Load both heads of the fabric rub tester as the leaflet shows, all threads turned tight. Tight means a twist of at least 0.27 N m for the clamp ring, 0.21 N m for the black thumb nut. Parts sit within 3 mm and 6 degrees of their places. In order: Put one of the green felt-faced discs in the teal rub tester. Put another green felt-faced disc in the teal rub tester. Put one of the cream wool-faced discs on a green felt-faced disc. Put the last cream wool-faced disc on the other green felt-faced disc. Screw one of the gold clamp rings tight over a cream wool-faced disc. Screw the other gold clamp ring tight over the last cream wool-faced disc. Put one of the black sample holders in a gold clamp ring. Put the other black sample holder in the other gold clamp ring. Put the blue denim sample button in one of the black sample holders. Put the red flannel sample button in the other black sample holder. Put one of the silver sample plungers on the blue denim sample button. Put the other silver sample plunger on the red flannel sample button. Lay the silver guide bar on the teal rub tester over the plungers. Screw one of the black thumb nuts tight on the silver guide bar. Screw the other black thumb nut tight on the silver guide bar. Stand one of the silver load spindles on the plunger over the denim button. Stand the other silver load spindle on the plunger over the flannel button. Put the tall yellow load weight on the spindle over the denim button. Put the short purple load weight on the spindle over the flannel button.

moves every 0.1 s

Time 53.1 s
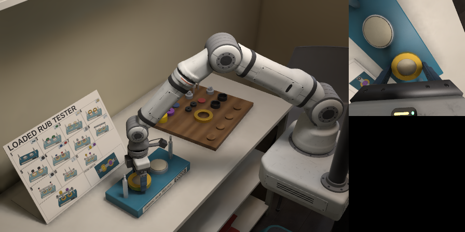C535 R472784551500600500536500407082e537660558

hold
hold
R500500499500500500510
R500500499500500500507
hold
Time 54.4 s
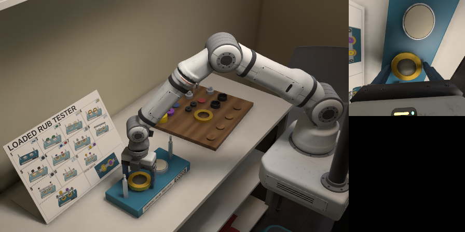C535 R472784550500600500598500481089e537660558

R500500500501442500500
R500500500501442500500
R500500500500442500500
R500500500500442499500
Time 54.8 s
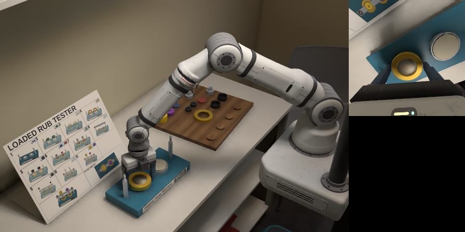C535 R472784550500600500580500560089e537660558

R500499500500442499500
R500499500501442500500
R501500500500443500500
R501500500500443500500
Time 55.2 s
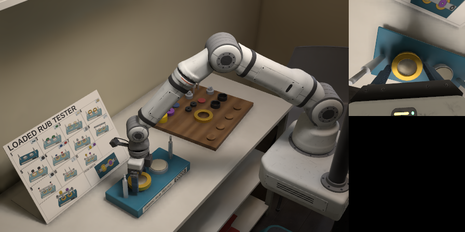C535 R472784551500600500511500599089e537660558

R500500500500442500500
R500499500501442500500
R500500500501442500500
R500500500500442500500
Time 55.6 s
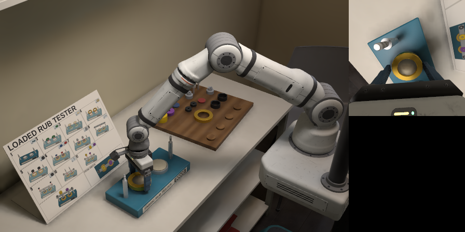C535 R472784551500600500435500576089e537660558

R500500500500442500500
R500499500501442500500
R500499500501442500500
R500500500500442500500
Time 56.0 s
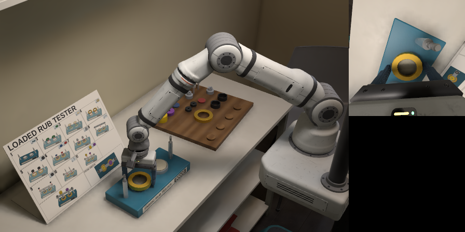C535 R472784550500600500400500503089e537660558

R500500501500443500500
R501500500500443500500
R500499500501442500500
R500500500501442500500
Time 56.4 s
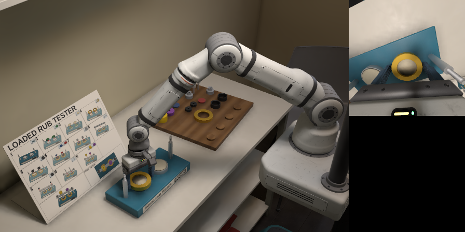C535 R472784551500600500429500429089e537660558

R500500500500442500500
R501500500500454500500
R500499500500476500500
hold
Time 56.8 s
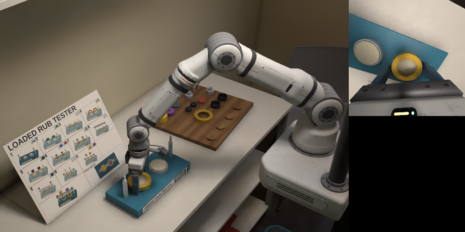C535 R472784551500600500484500401089e537659558

R500500500
R501500500500501500487
hold
R500500500
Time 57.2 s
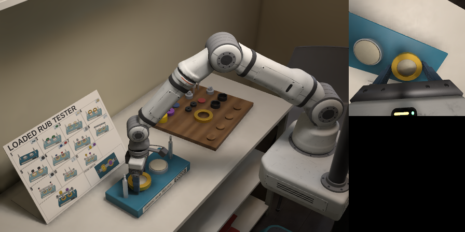C535 R472784551500600500484500401081e537659558

hold
R500500500500512500500
R500500500500534500493
R500500500500551500504
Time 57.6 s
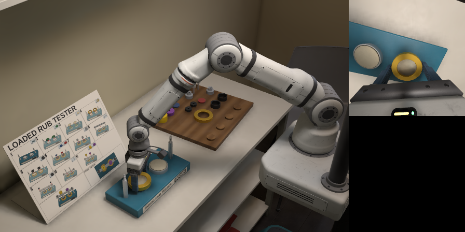C535 R472784551500600500464500407081e537659558

R500500500500558500500
R500500500500559500500
R500500500500558500500
R500500501499558500500
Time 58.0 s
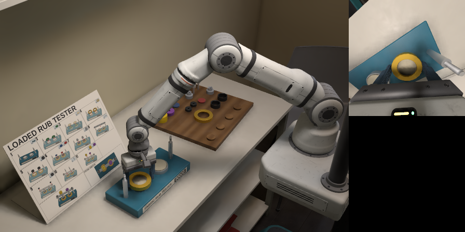C535 R472784550500600500407500463081e537660558

R500500501499558501500
R501500501500559501500
R501500501500559500500
R501500501500558500500
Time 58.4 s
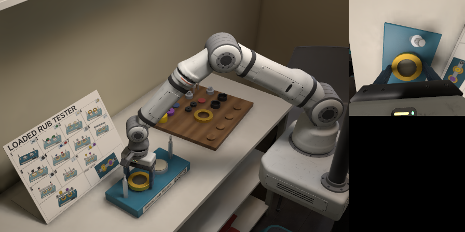C535 R472784550500600500410500544081e537660558

R501500501500558500500
R501500500500559500500
R502500500500559500500
R502500500500558500500
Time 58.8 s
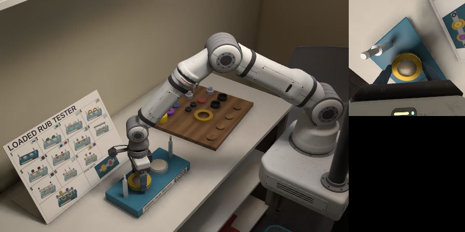C535 R472784551499600500472500596081e537660558

R502500500500558500500
R502500500499558500500
R502500499499558500500
R502500499499559500500
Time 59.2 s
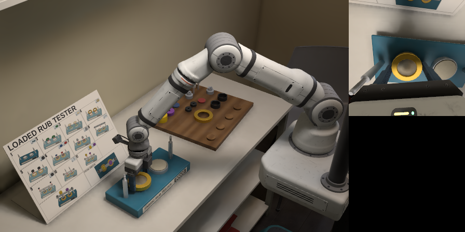C535 R472784551499600501552500586081e537660558

R502500499499559500500
R501500499499558500500
R501500499499558500500
R501500499499558501500
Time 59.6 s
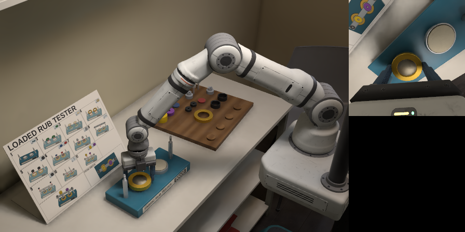C535 R472784551501600501598499520081e537660558

R501500499499559501500
R501500499499559501500
R501500499500558501500
R500500499500558501500
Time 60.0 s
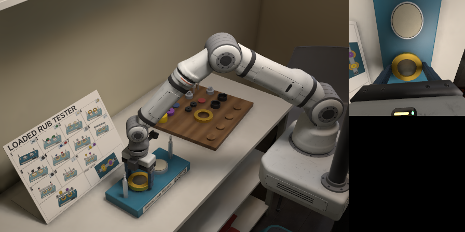C535 R472784551500600500586500449081e537660558

R500500499500558501500
R500500499500546501500
R500500499500524500500
R500500499500507500500
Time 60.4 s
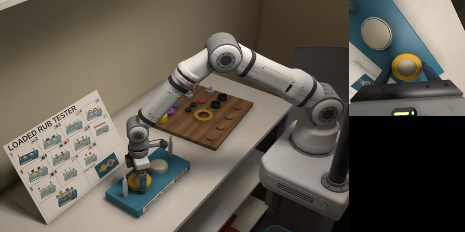C535 R472784551500600500531500405081e537660558

hold
hold
R500500499500500500510
R500500499500500500507
hold
